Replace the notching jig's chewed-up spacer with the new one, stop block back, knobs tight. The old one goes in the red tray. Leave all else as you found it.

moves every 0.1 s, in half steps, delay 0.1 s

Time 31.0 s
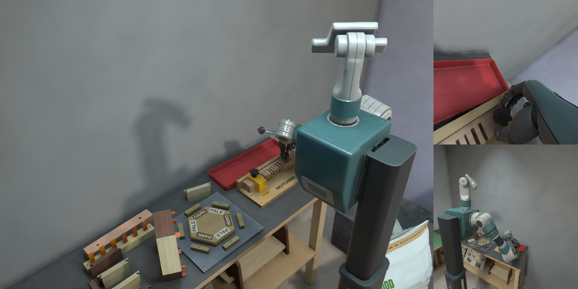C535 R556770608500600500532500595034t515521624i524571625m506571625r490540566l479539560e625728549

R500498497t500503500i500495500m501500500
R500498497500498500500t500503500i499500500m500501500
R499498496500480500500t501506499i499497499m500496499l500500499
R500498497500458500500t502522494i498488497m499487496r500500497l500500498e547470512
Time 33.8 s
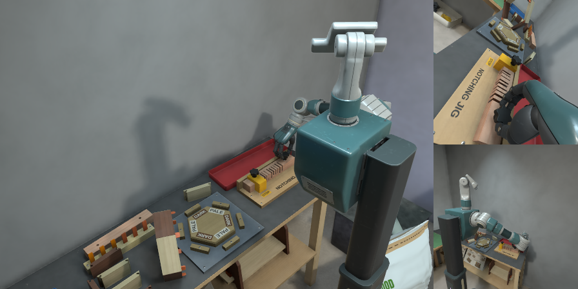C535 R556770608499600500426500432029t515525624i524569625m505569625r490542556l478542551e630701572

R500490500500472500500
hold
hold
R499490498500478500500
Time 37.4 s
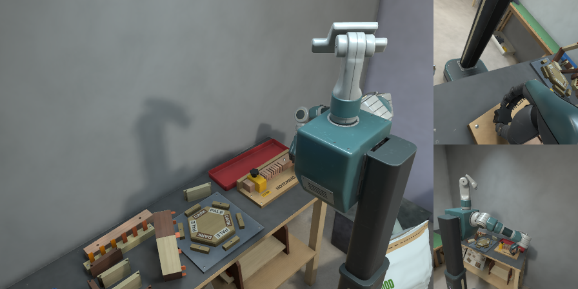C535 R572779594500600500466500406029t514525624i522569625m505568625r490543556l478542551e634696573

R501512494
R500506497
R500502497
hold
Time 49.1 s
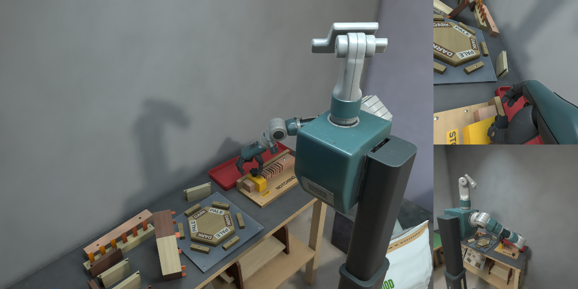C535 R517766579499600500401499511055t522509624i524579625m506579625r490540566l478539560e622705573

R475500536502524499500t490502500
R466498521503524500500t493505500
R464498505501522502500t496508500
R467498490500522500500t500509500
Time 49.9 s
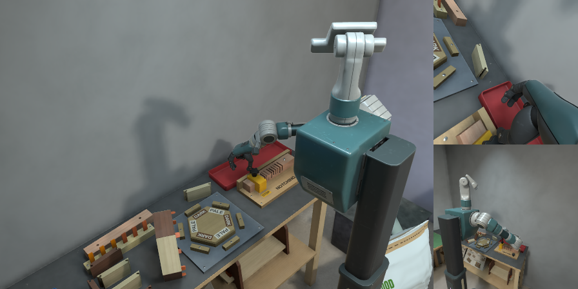C535 R508766579498600500410498543042t513522623i524579625m506579625r490540566l478539560e613713570

R538502477500522497500t506495501
R547504492500520497500t503492501
R547504510500520497500t500491501
R544504525502520499500t496490501
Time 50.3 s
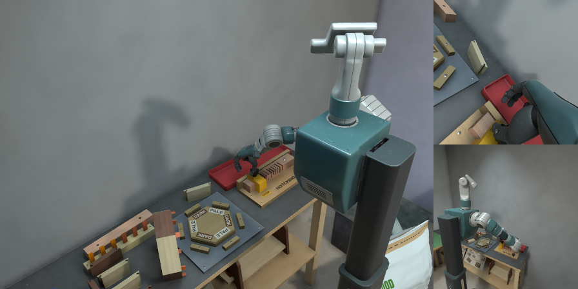C535 R514766577499600500416499554045t523519624i524579625m506579625r490540566l478539560e619714567

R532502539502520499500t493492500
R516502548502520499500t491497500
R498500547502520499500t490503500
R482500536502518499500t493507500
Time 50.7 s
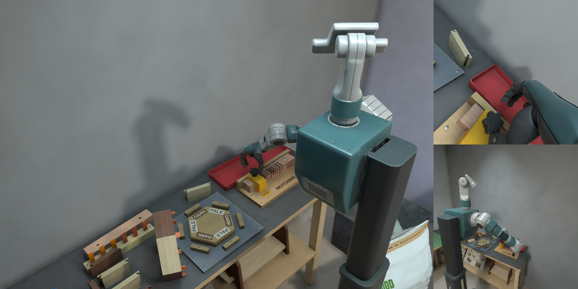C535 R518766587499600500426499567058t513506624i524579625m506579625r490540566l478539560e621714566

R470498520502516499500t497509500
R465498506502516499500t500509500
R467498490500516500500t504509500
R474498475500516500500t506507500
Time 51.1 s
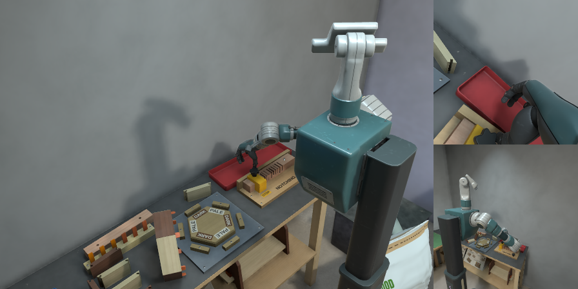C535 R512766589499600500433499574048t508516624i524579625m506579625r490540566l478539560e613718566

R488500464502516499500t508503500
R503500458502516499500t507498500
R521502462499514498500t506495501e510508490
R536502471499512498500t504493501e522500493
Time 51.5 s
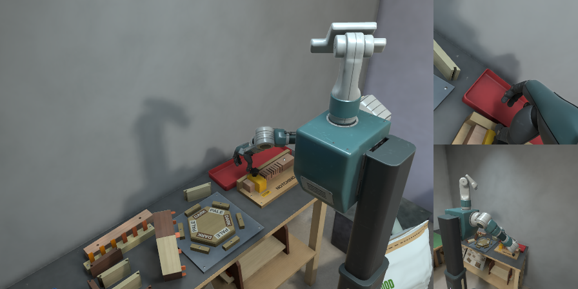C535 R512765581499600500442499581042t519522624i524579625m506579625r490540566l478539560e610721563

R543502488500512497500t501491501
R546502501502510499500t497491501
R538502514502508499500t494492500
R530502520t491496500
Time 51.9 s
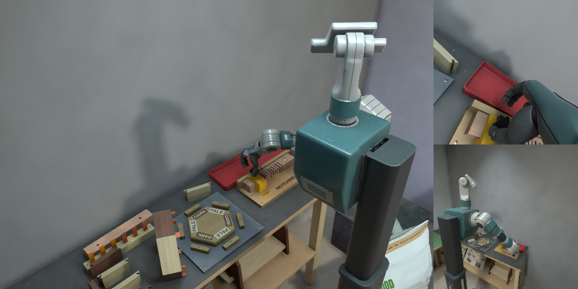C535 R519766581498600500447499585055t521509624i524579625m506579625r490540566l478539560e616720562

R525500514t490501500
R526500501t492504500
R508500481t495505500
R488502467t500504500
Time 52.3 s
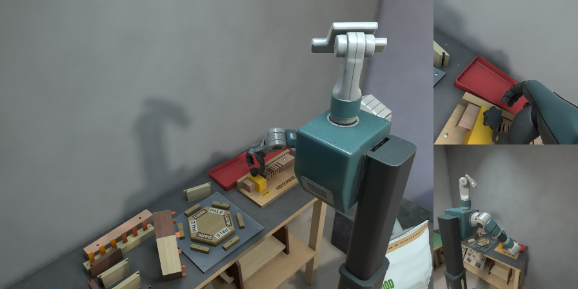C535 R522766581499600500447499585052t512512624i524579625m506579625r490540566l478539560e620719561

R481502472t503503500
R489500486
hold
hold
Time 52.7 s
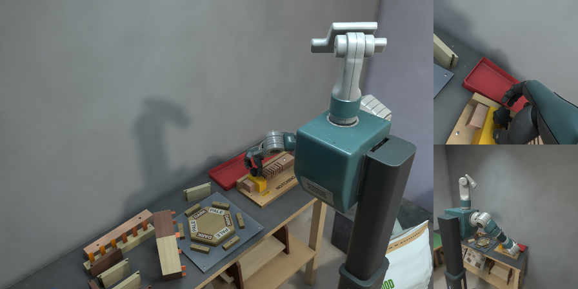C535 R520766578499600501447499585050t515515624i524579625m506579625r490540566l478539560e617721560

R502500499500494500500t500504500i500495500m500496500
R502500499499488498500t500505500
Ri500495500m500495500
Rt500504500i500494500m500495500
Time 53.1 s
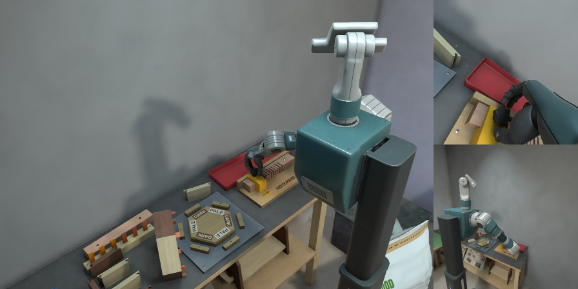C535 R521766578500600500443500582040t515519625i524574626m506575625r490540566l478539560e618720561

Rt500504500i500494500
R500500497500498500500t500504500i500494500m500496500
Rt500501500i500494500m500496500
R500500497500496500500t500499500i500499500m500496501
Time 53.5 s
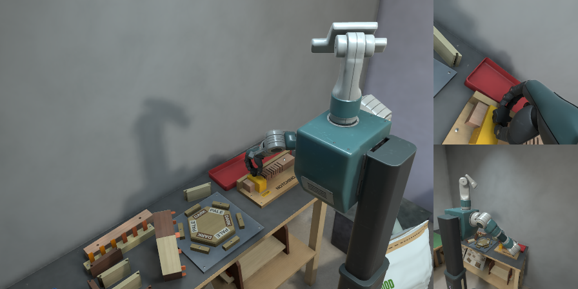C535 R521766578500600500442500582033t515521625i524569626m506570625r490540566l478539560e619720561

R500500497500476500500m500496500
R500500497500450500500m500495500
R500498497500422500500t501510498i499493498m500496498e538438541
R499498496498406501500t502527493i498484496m499489496r500500498l501500498
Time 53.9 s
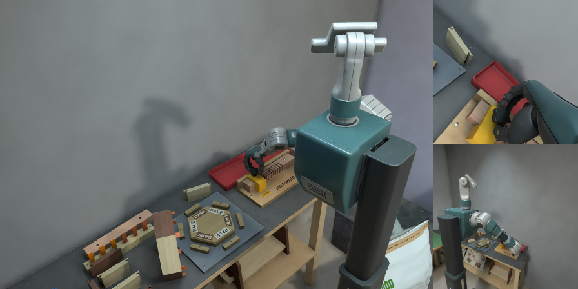C535 R520766578500600500415500552032t515521624i524569626m506567625r490540566l478539559e623713566

R501498494498406501500t504540485i497477493m499482492r500500497
R502498496498414501500t505542482i497475491m499480490l501501497e502430546
R502498499500418500500t506542482i497475491m499479490r500500497
R503498500500420500500r500500497l501500498
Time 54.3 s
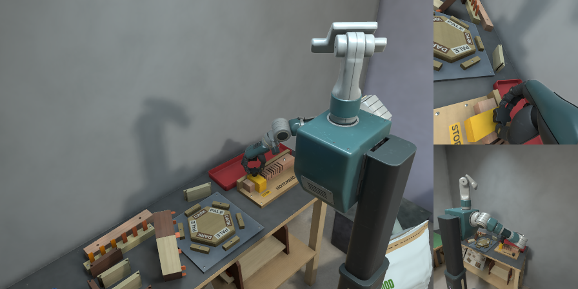C535 R520766578500600500400500501029t514524624i525568626m506567625r490540563l479540556e624700575

R502496499498420501500i496475491l500500498
R502496499498416501500r500500497l500500498
R502496499500408500500
R502496499500402500500i496474491r500501497l500501498
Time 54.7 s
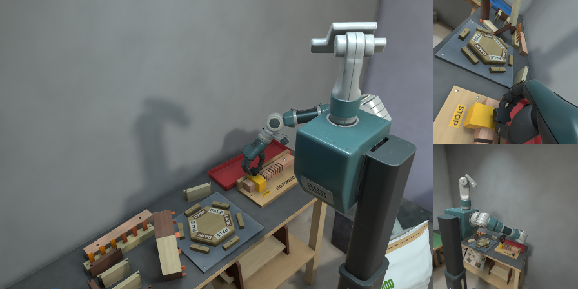C535 R520766578499600500422500437029t514524624i524568626m505567625r490540559l479540554e616698578

R503496500500396500500
R503494500500400500500
R502494499499416498500r500501498l500501498
R502496499500440497500
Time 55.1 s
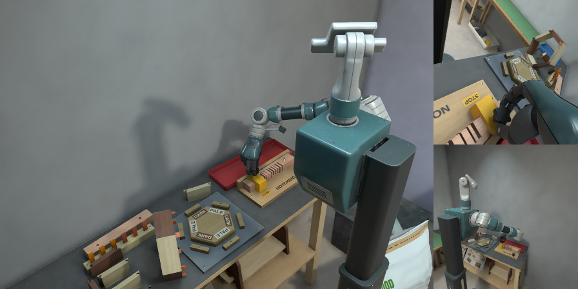C535 R520765578498600500469499405029t514524624i523568626m505566625r490541557l478541552e600699579

R499496496500470497500
R500498497502490499500r499502499
R500498497
R500498497500500500500
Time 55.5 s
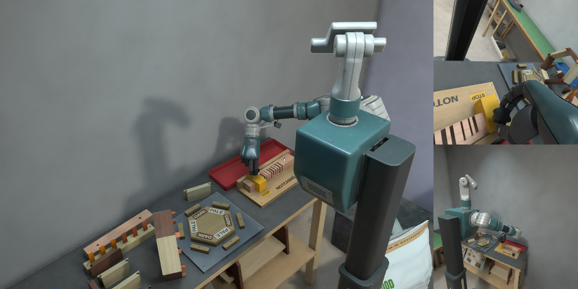C535 R520765578499600500483500402029t514524624i523568626m505566625r490543556l478542551e596699580

R500492497
R503482498500502500500
R513476498500508500500
R532482499500518500500
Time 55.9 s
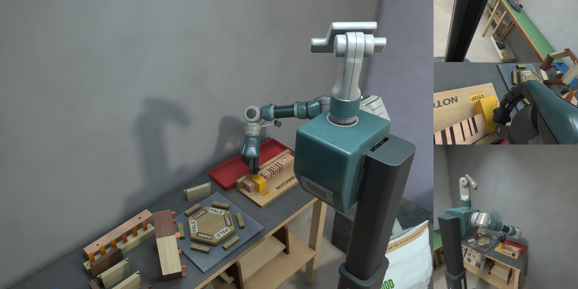C535 R521762578499600500480500402029t514524624i523568626m505566625r490543556l478542551e598698580

R553494500500528500500
R574498502500540500500e600482497
R587498502500548500500e618472491
R595500504500552500500e625464484
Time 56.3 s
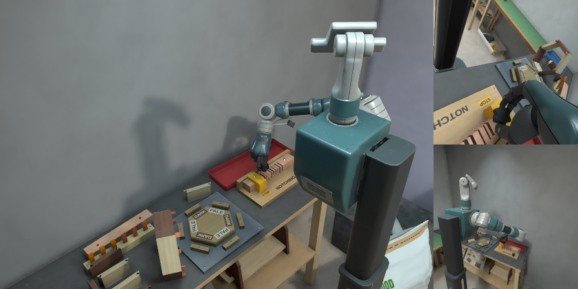C535 R535761579499600500456500410029t514524624i523568626m505566625r489543556l478542551e618695580

R594502502500552500500
R587506502500548500500
R571520502500540500500
R550540500500528500500
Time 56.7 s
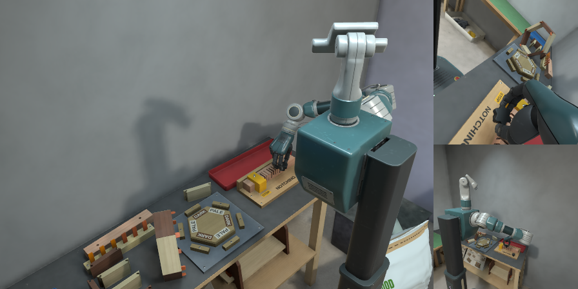C535 R554764580499600500426499432029t514524624i523568626m505566625r489543556l478542551e639687574

R528558501500516500500
R512568499
R503562498
R499544496
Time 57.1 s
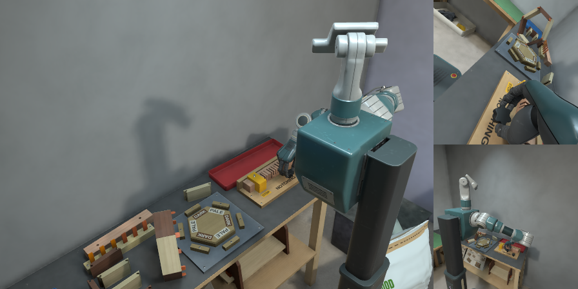C535 R557777581499600500423499436029t514524624i523568626m505566625r489543556l478542551e640691572

R500528497
R499518496
R500510497
hold
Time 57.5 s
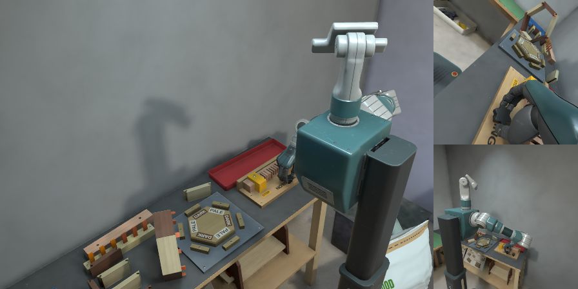C535 R557781581499600500423499436029t514524624i523568626m505566625r489543556l478542551e639693572

R500500497
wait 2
Rt503524493i499485496m500488496
Rt500502500i500499500m500499500
Rt500499500i500501500m500501500
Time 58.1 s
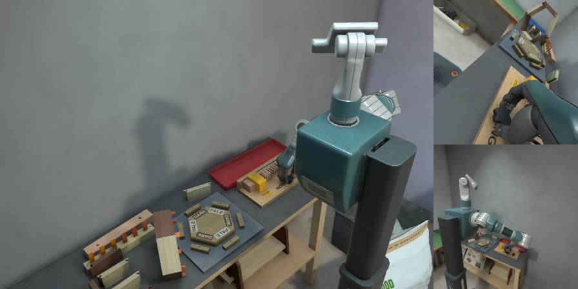C535 R557781581499600500423499436030t514522624i524569626m505567625r489543556l478542551e639693572

Rt500499500i499502500m500501500
Rt500499500i500502500m500502500
Rt500498500i500502500m500502500
Rt501494499i500506499m500508499r500499502l500499501
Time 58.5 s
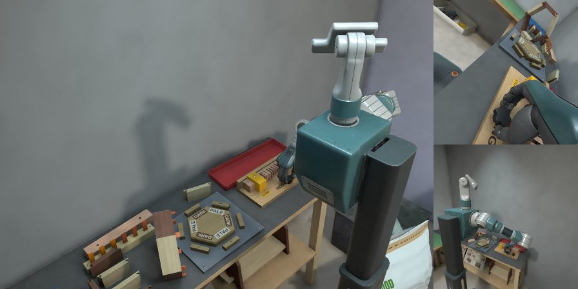C535 R557781581499600500423499436035t514520625i523571626m505570626r489543556l478542551e639693572

Rt501490499i500510499m501513499r500498506l501498505
Rt501490500i500511499m501512500r500499504l500499504
Rt501494500r501497504l501498504
Rr501498504l501498503
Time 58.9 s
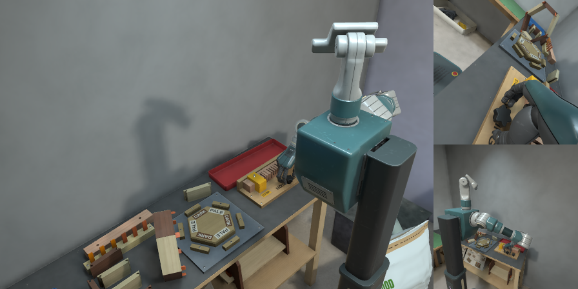C535 R557781581499600500423499436056t514511624i523582625m506582625r490541560l478540555e639693572

Rl501499503
Rr500500502
Rt500501500r499500502l500500501
Rl500500501
Rr500501501
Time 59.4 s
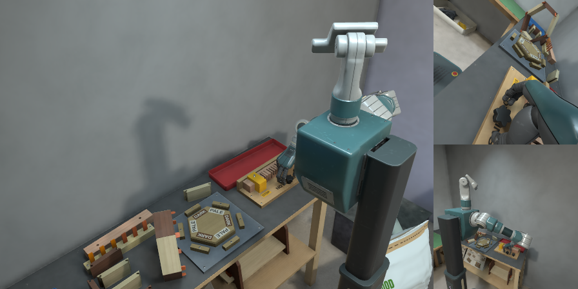C535 R557781581499600500423499436058t515510624i523584625m506583625r490539565l479538559e639693572

R499490498r500501501l500501501
R499474498
R499454498
R500440497
R489438496
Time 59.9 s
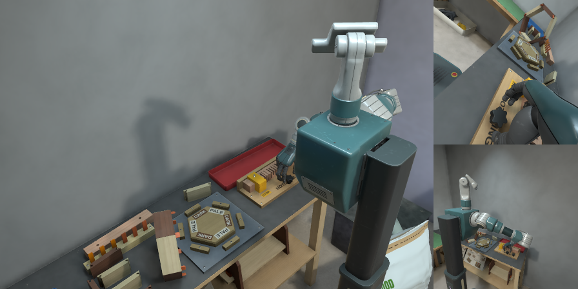C535 R557773581499600500424499436058t515510624i523584625m506583625r490540566l478539560e641689572

R472450496
R447468492e469504516
R422486489
R403496488
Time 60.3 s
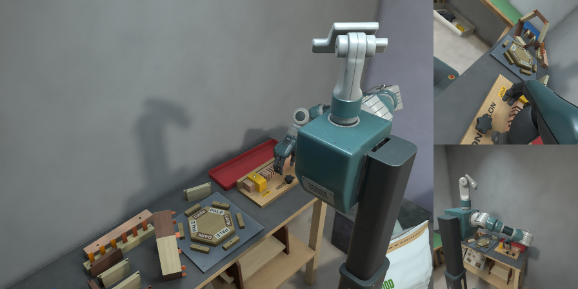C535 R549766580499600500424499436058t515510624i523584625m506583625r490540566l478539560e636689575

R396500485
R402498486
R416500488
R437508490
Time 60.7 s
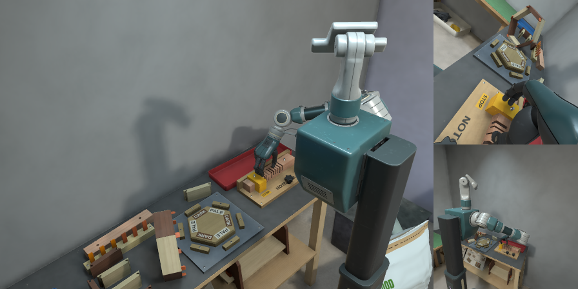C535 R529766578499600500424499436058t515510624i523584625m506583625r490540566l478539560e620697578

R461524492
R481536494
R493542498
R499534498
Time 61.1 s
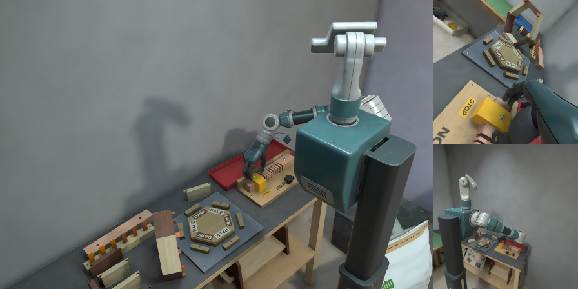C535 R521771577499600500423499436058t515510624i523584625m506583625r490540566l478539560e614702577

R502518496
hold
hold
hold
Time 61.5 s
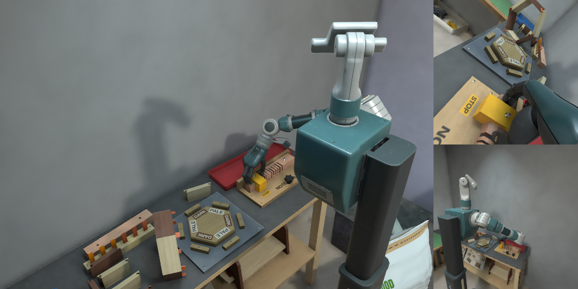C535 R521775577499600500423499436058t515510624i523584625m506583625r490540566l478539560e613703576

Rt500506500i501495500m500495500
R499500498502498499500
Ri500495500
R499500498500500500500t500504500i500495500m500495500
Rt500503500i500495500m500495500
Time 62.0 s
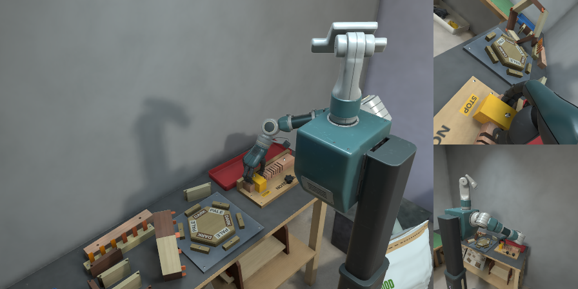C535 R521775577499600500424499435047t515516624i524578625m506578625r490540566l478539560e613703576

Rt500503500i500496500m500495500
Rt500503500i500496500m500495500
R500498497t500504500i500501500m501500500
R500492497498500497500t500504500m500501500
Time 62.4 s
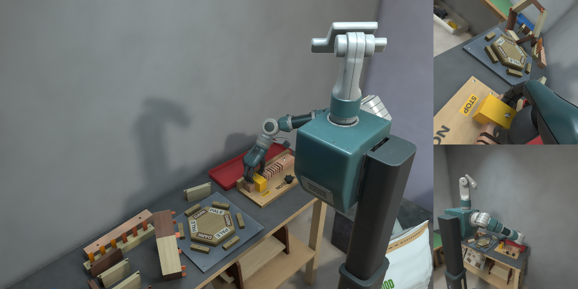C535 R521775577499600500424499435040t515519624i524574625m506574625r490540566l478539560e613703576

R500484500495500494500t500504500
R499476498495500494500t500504500e493484510
R498470497t500507499i499496500m500495499
R499466496t502522494i499487498m500487496r500500497l501500498
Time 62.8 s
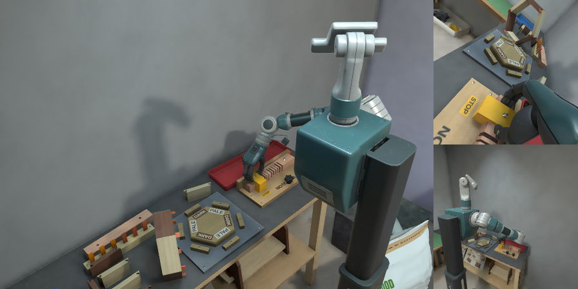C535 R521771577502600497424500435038t515523624i524576625m506576625r490540566l478539560e612700578

R504470492t504536486i498479495m500480493
R510482480t504535484i498479494m499481493r500500497l501500497
R518494464t498486506i501504503m500504504r500500502l500500502
R522500459t497481510i501504503m500505506
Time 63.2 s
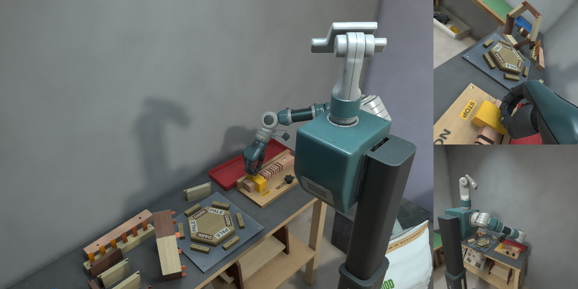C535 R523767573502600497424500435000t517551616i523560623m505557620r490540563l479539557e615698578

R515500474t498484508i501502502m501504505
Rt499499502i500496500m501497501
Rt500504500m500495500
Rt500505500i500496500m500495500
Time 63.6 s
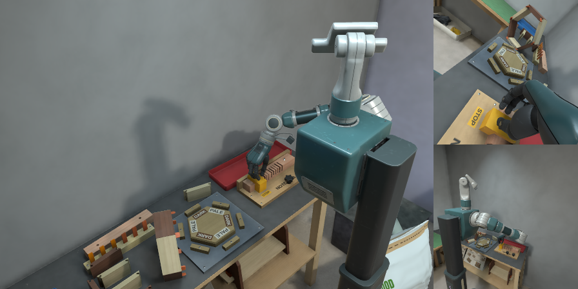C535 R525767570502600497424500435010t515536624i523562625m507561625r490540566l479539560e618698578

R500498497t500504500i500496500m500495500
Rt500503500i500496500m500495500
Rt500503500i500496500m500495500
R499500498t500492500i500504500m500506500
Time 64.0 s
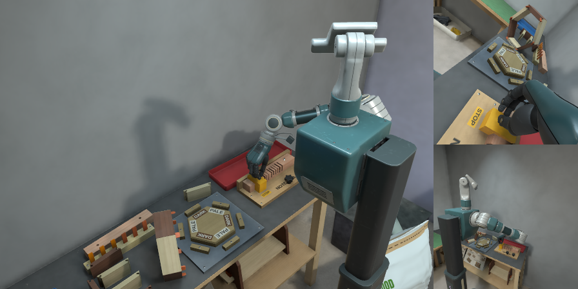C535 R525767570502600497424500435000t515541624i523556625m506553625r490540566l479539560e618698578

R495502504501500502500t500485500i500511500m500514500
R493502508t500481500i500516500m500519500
R492502509503500500500t500481500i500518500m500518500
R492502509504500502500t500485500i500514500m500514500
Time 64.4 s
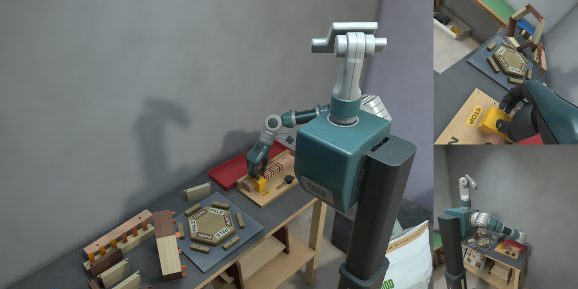C535 R524767572502600497424500435029t515525624i523569625m506569625r490540566l479539560e617699578

R492502509
R493502510
R492502509501500502500
R492502509502500503500
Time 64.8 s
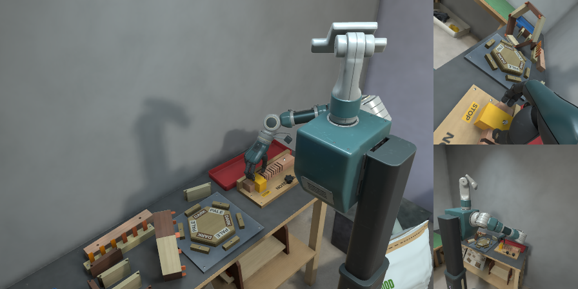C535 R523768575501600499424500435051t515514624i523580625m506580625r490540566l479539560e615699578

R493504510
R494506509
R497512502501500502500
R499516498
